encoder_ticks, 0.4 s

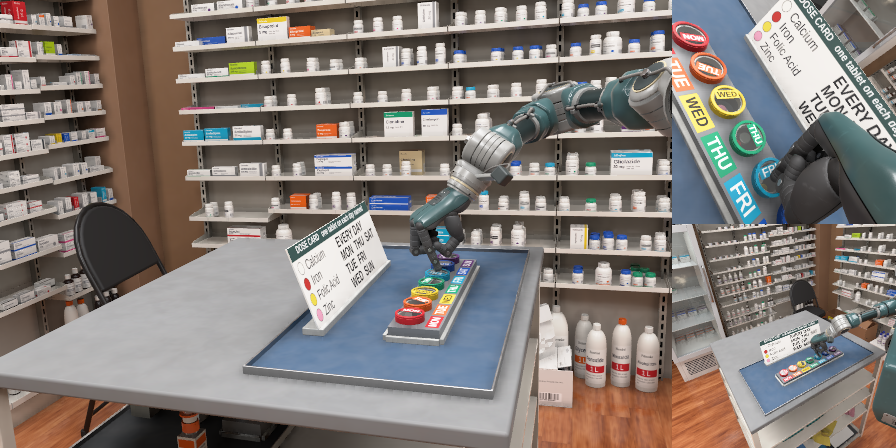R joints 41 85 -58 133 45 -56 55, 429 -261 49, 2 -1 -100, 100 9 2, 0, tips 21 44 80, 18 41 122, 6 44 74, -10 40 66, -22 38 60. Torso joints 706. Base. Camera 701 883 379, -9 -97 -21, -99 10 -5
2520,3016,1389,3563,2555,1414,2670,0,21,44,80,18,41,122,6,44,74,-10,40,66,-22,38,60,706,0,0,2048

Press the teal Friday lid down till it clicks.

2531,3045,1401,3576,2606,1408,2648,0,21,44,81,17,49,125,6,44,75,-10,40,66,-22,38,60,705,0,0,2048
